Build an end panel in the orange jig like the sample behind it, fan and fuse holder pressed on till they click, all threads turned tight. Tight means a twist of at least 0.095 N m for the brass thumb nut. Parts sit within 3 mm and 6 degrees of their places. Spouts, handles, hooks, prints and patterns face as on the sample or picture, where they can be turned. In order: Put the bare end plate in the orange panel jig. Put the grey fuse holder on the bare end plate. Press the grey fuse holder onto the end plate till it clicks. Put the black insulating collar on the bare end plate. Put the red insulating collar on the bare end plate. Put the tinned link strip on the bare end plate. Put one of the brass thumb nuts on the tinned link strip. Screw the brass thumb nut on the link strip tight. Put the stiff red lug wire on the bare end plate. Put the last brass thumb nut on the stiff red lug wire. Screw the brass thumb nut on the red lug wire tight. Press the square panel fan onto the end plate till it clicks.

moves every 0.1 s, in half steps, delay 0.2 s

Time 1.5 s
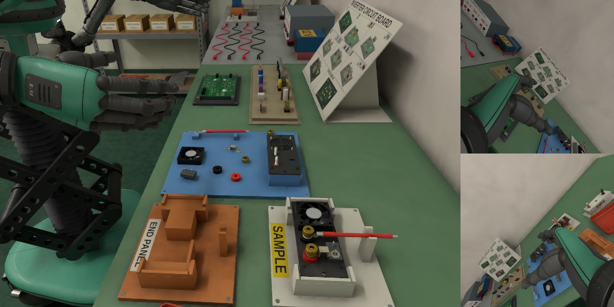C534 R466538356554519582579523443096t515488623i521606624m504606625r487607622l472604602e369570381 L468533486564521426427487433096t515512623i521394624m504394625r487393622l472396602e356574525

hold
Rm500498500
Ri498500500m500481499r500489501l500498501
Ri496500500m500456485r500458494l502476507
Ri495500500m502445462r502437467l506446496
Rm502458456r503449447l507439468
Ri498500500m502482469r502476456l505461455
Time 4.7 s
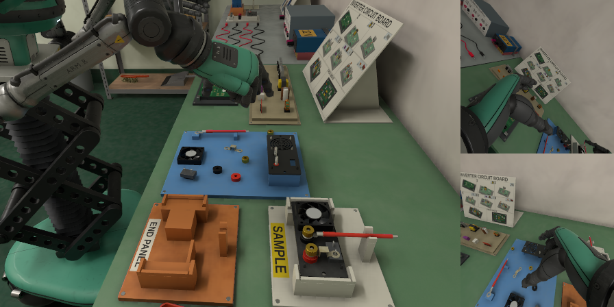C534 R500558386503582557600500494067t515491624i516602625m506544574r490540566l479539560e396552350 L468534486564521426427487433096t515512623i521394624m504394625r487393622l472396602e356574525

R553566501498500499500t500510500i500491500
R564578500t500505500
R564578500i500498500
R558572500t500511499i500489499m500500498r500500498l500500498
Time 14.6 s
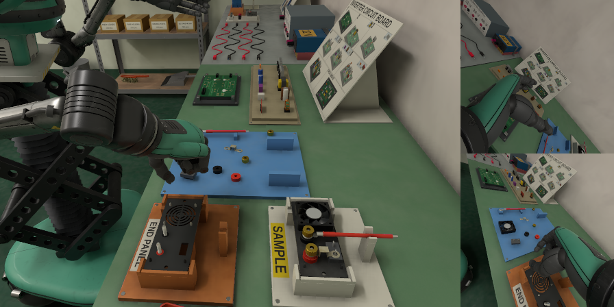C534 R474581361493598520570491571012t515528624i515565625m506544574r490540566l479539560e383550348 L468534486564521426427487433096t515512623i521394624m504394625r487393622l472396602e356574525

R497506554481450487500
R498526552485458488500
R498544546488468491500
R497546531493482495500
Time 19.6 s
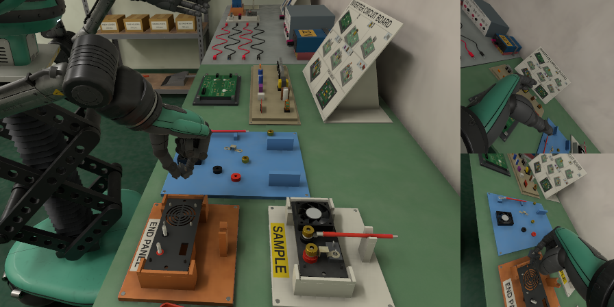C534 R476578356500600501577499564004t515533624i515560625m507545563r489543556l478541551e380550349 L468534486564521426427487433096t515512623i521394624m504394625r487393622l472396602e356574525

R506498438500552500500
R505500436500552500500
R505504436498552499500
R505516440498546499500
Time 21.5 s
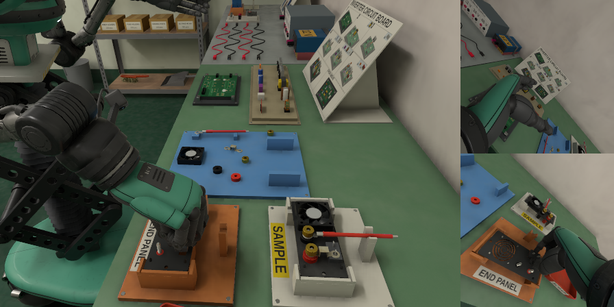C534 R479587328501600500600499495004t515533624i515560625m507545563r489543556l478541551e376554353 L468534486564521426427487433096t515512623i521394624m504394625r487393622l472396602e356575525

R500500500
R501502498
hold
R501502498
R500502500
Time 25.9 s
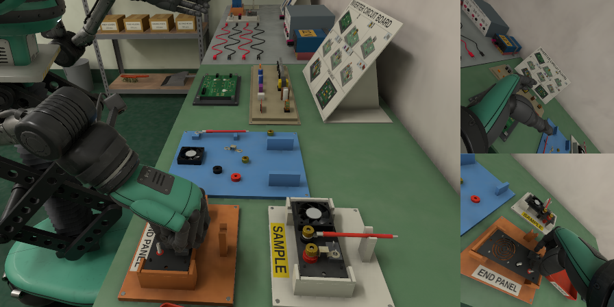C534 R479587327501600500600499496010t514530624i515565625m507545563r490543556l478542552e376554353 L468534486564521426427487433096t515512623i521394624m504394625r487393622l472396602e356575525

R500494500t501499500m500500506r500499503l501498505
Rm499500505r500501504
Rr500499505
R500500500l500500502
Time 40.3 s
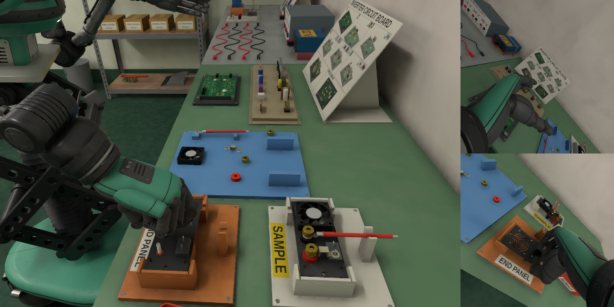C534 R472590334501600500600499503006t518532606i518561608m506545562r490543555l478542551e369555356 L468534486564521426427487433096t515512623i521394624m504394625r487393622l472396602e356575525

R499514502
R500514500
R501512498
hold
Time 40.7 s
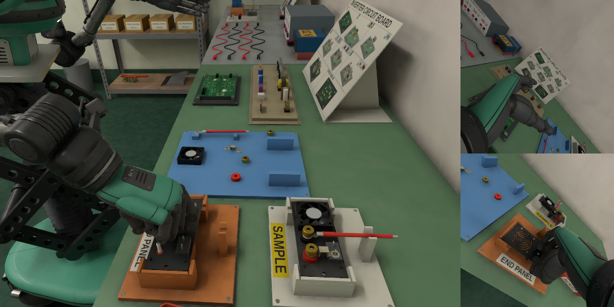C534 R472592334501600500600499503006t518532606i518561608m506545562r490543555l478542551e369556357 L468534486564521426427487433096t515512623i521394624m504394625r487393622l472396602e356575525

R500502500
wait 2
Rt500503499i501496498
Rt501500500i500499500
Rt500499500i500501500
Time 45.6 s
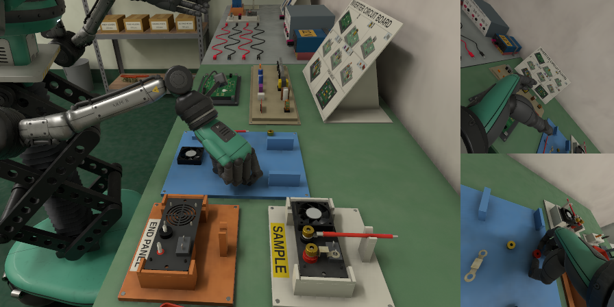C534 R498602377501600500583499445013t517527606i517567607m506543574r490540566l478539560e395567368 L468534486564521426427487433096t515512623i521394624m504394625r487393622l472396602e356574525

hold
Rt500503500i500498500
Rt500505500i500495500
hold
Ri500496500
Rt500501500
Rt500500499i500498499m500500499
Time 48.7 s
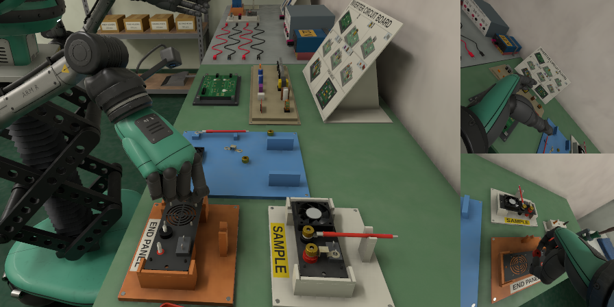C534 R475579335500600501575500434006t518532606i518561608m507545562r490543556l478541551e377561361 L468534486564521426427487433096t515512623i521394624m504394625r487393622l472396602e356574525

R480544467
R489532483
R496516494
hold
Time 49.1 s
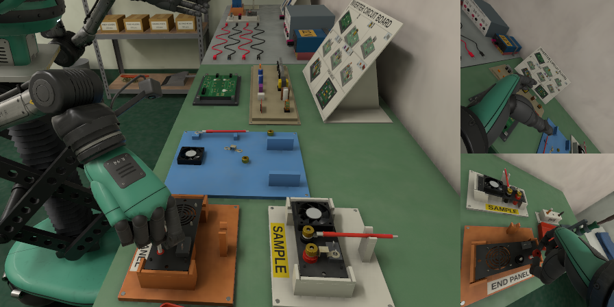C534 R471587326501600500574500433006t518532606i518561608m507545562r490543556l478541551e372561363 L468534486564521426427487433096t515512623i521394624m504394625r487393622l472396602e356574525

hold
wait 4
R499504502
R501510503502502501500
R501514503
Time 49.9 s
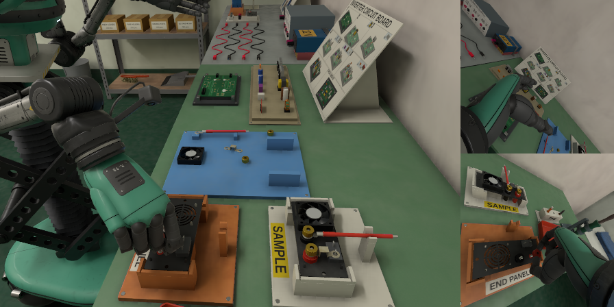C534 R470588326501600500574499433006t518532606i518561608m507545562r490543556l478541551e372561363 L468534486564521426427487433096t515512623i521394624m504394625r487393622l472396602e356574525

R500514500i502491495
R498518499
R498522499
R498522499
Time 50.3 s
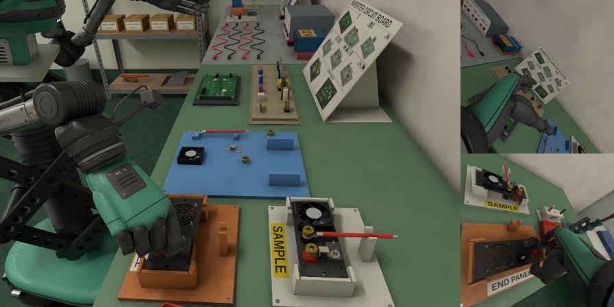C534 R471589326501600501573500432006t518533606i518561608m507545562r490543556l478541551e372562364 L468534486564521426427487433096t515512623i521394624m504394625r487393622l472396602e356574525

R498524499t500505499i501493498
hold
R500502500
hold
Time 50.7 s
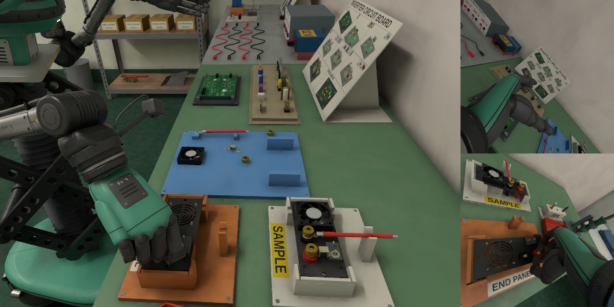C534 R470594326500600501573500432006t517532606i518561607m507545562r490543556l478541551e372562365 L468534486564521426427487433096t515512623i521394624m504394625r487393622l472396602e356574525

hold
hold
Rt500503498i500496498
Rt500500499i500499500
Rt500499500i500501500
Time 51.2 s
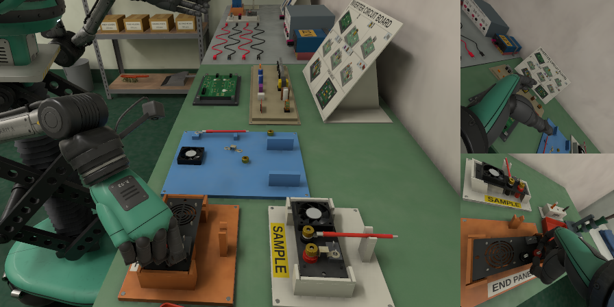C534 R471594326500600501573500432006t517532607i518561607m507545562r490543556l478541551e372562365 L468534486564521426427487433096t515512623i521394624m504394625r487393622l472396602e356574525

Rt500498500i500501500
Rt500497500i500502499
Rt500497501i500503500
Rt500497500i500503500
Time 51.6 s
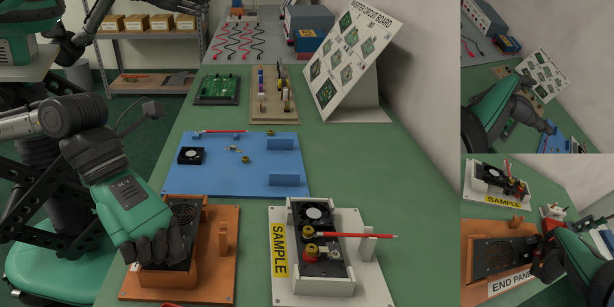C534 R470594326500600501573500432009t517531606i518563608m507545562r490543556l478541551e372562365 L468534486564521426427487433096t515512623i521394624m504394625r487393622l472396602e356574525

Rt500499500m500499504r500499502l500499501
hold
Rm500499504l500500501
Rr500500502l501500501
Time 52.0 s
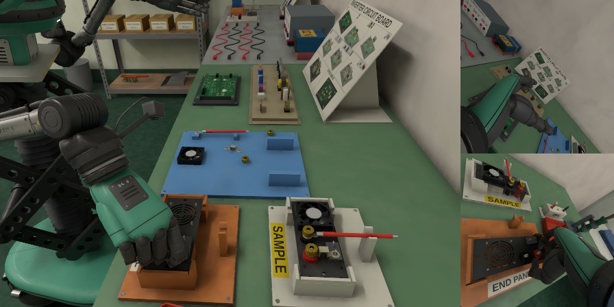C534 R470594326500600501573500432013t517528607i518566608m507545564r490543557l478541551e372562365 L468534486564521426427487433096t515512623i521394624m504394625r487393622l472396602e356574525

Rl501500501
Rl500500502
R500492500r500499501l500500502
R500480500r500499501
R500462500m500500503r500499503l500500502
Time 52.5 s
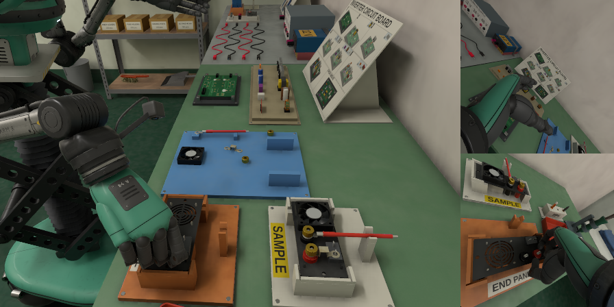C534 R470594326500600501573500432012t517528607i518566608m507544567r490543559l478541553e372562365 L468534486564521426427487433096t515512623i521394624m504394625r487393622l472396602e356574525

R500442500m500500505r500499504
R500438500m500500505r500499505
R502450501i499500500m500500504r500499503l501500502
R500470500r500500502
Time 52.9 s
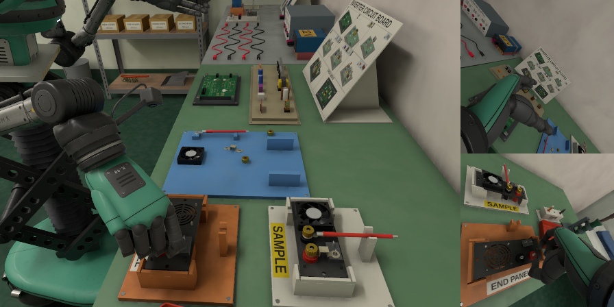C534 R470585326501600500573500432012t517528607i518566608m507544571r490541563l478541555e373561362 L468534486564521426427487433096t515512623i521394624m504394625r487393622l472396602e356574525

R500486500r500500501
Rr500500501l500500501
hold
Rm500500501l500499501
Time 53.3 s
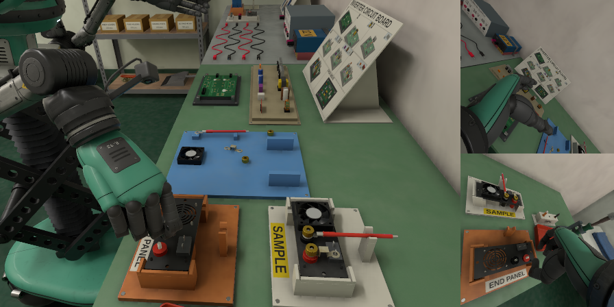C534 R470580326500600501574500432012t517528607i517566608m507544574r490540565l478541557e374561361 L468534486564521426427487433096t515512623i521394624m504394625r487393622l472396602e356574525

Rt500499501i499501502
Rt501493509i498509511
Rt501480517i497524517
Rt501470516i499532514l500500501
Rt498470508i500526505
Rt497479500i501515498l501500501
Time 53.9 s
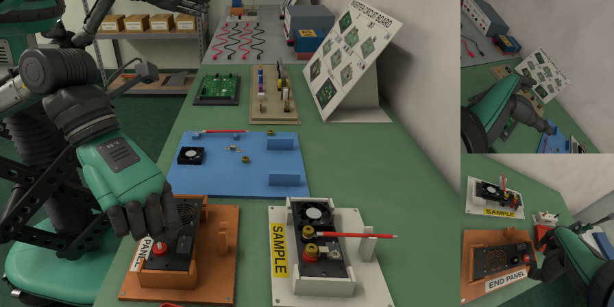C534 R470580326500600501573500432034t518515620i514583623m507544574r490540566l478540558e374561361 L468534486564521426427487433096t515512623i521394624m504394625r487393622l472396602e356574525

Rl501499501
hold
hold
hold
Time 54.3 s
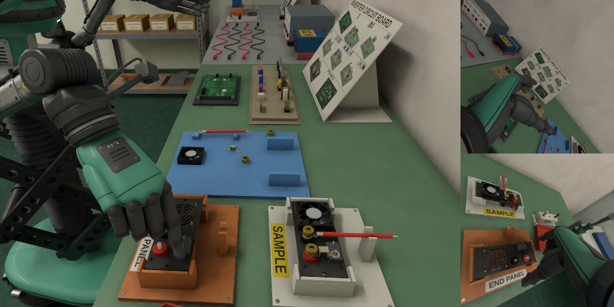C534 R470580326500600501573500432068t516489624i515601625m507544574r490540566l479539559e374561361 L468534486564521426427487433096t515512623i521394624m504394625r487393622l472396602e356574525

R504498512500492500500t500507501i500498500
R508500524500480500500t500513501i500492500
R516500544500466500500t500515501i500491500
R521500559500454500500t500512500i500493499e490488488
R523500570500446500500t500512500i500492499
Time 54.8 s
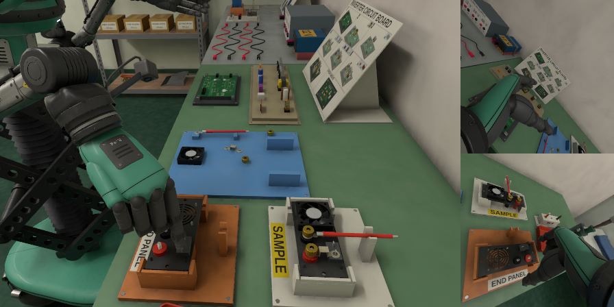C534 R471580329500600501579500439056t516498624i515594627m507544574r490540566l479539560e374560361 L468534486564521426427487433096t515512623i521394624m504394625r487393622l472396602e356574525

R524500573500444500500t500513500i500489500
R524500573501442498500t500512500i500488500
R524500573501442498500t500510500i500488500
R524500573501444498500t500509500i500488500
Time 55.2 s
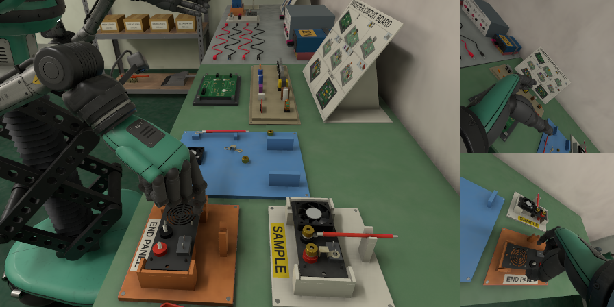C534 R476580343500600500596500472035t516513625i515583626m507544574r490540566l479539560e373557357 L468534486564521426427487433096t515512623i521394624m504394625r487393622l472396602e356574525

R524500573500444500500t500508500i500488500
R526500574502444501500t499509500i500488500
R526500574502442501500t500509500i500494500
R525500571503442499500t500504500i500496500
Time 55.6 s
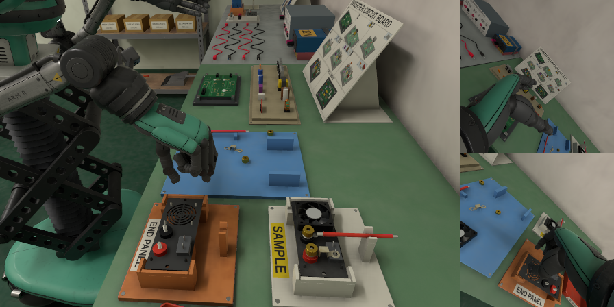C534 R480580356500600499600500507019t515523625i515570626m507544574r490540566l479539560e376555354 L468534486564521426427487433096t515512623i521394624m504394625r487393622l472396602e356574525

R525500571501444498500
R524500573501444498500t500505498i501493498m500500499l500500499
R526498574500444500500t500502500i500499500m499500500
R526500574502444501500
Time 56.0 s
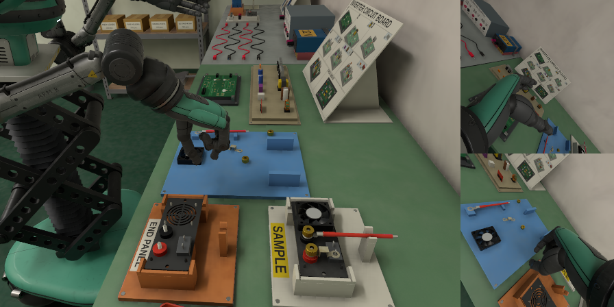C534 R485580371500600500589500546009t515530625i515563626m507544574r490540566l479539560e384552350 L468534486564521426427487433096t515512623i521394624m504394625r487393622l472396602e356574525

R526500574502444501500
R525508576502444501500
R525516576501446498500l500500501
R524536569501458498500
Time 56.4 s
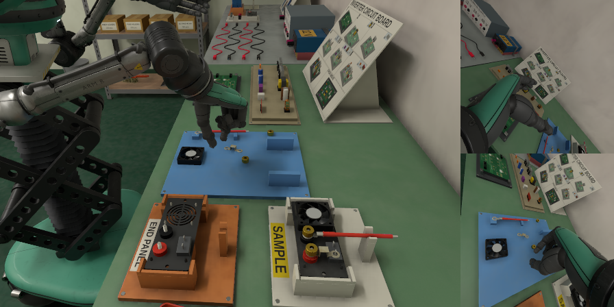C534 R491580388500600500560500580006t515532625i516561626m506544574r490540566l479539559e402547347 L468534486564521426427487433096t515512623i521394624m504394625r487393622l472396602e356574525

R520550556501472498500
R511548538
R505534521
R502516507500500500500
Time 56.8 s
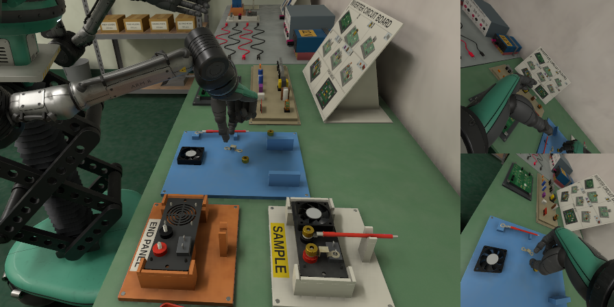C534 R495588401500600500537500593006t515532625i516561626m506544574r490540566l479539560e411549351 L468534486564521426427487433096t515512623i521394624m504394625r487393622l472396602e356574525

hold
R500500500
R500500500
hold
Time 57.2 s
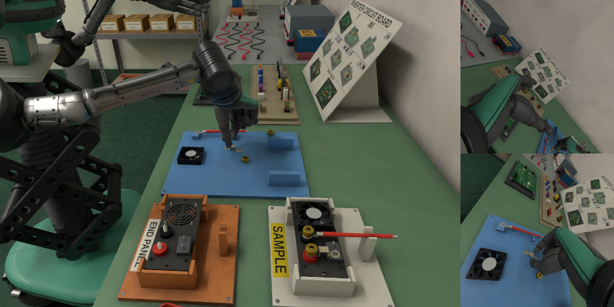C534 R496592403500600500536500593006t515532625i516561626m506544574r490540566l479539560e412550352 L468534486564521426427487433096t515512623i521394624m504394625r487393622l472396602e356574525

hold
R500504504
R504510508
R505516510
R505520508
R502522505
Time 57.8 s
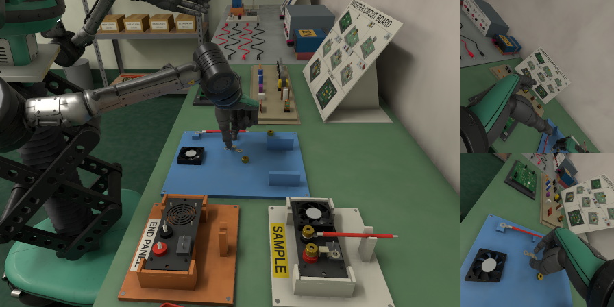C534 R496593404500600500536500593006t515532625i516561626m506544574r490540566l479539560e412550353 L468534486564521426427487433096t515512623i521394624m504394625r487393622l472396602e356574525

R499518502
hold
hold
hold
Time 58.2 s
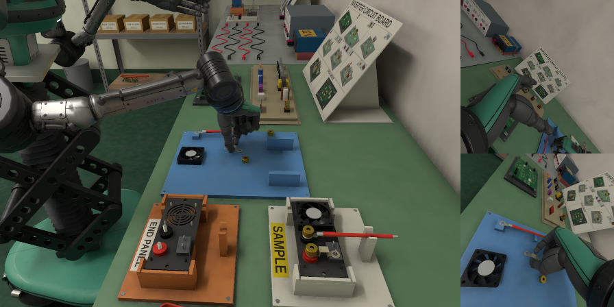C534 R497596405500600500536500593006t515532625i516561626m506544574r490540566l479539560e412551354 L468534486564521426427487433096t515512623i521394624m504394625r487393622l472396602e356574525

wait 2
Rt500506500i501494500
hold
Rt500506500i501494500
Rt500502499
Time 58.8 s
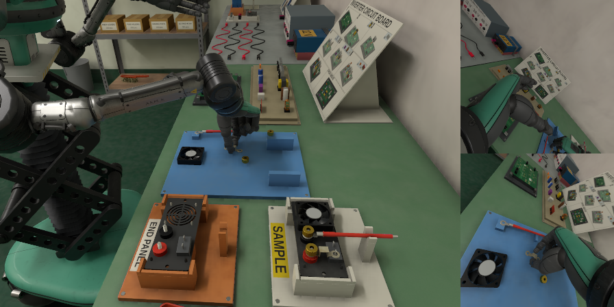C534 R497597405500600500536500593001t515535625i516558626m506544574r490540566l479539560e412551354 L468534486564521426427487433096t515512623i521394624m504394625r487393622l472396602e356574525

Rt501506498i501493498m501500499r500500499l500500499
Rt501508497i501491496m501500497r500500497l501500497
Ri501492497
Rt501509497i501492497m500500497r500500497l501501497
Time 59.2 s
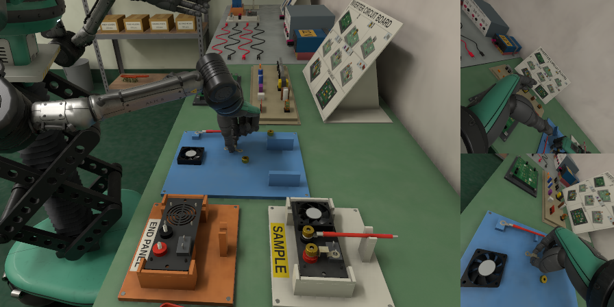C534 R497597405500600500536500593000t515536624i516556626m506544573r490540565l479539559e412551354 L468534486564521426427487433096t515512623i521394624m504394625r487393622l472396602e356574525

Rm500500497r500500497l501500497
Rt501508498m500500497
Rm500500497r500500497l500500498
R501494498
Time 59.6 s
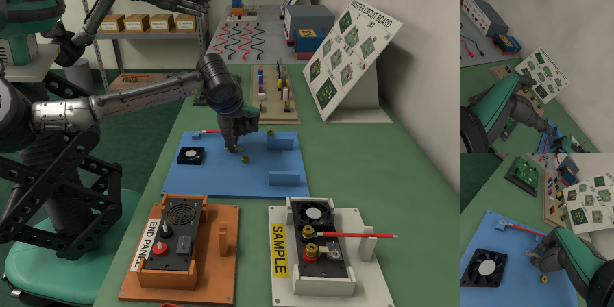C534 R497597405500600500536500593000t515537624i516556625m507544570r490540561l479539555e412551354 L468534486564521426427487433096t515512623i521394624m504394625r487393622l472396602e356574525

R499482497m500500497r500501498l500501498
R498462493
R498438489
R494422470m500500498r499501499l500501499
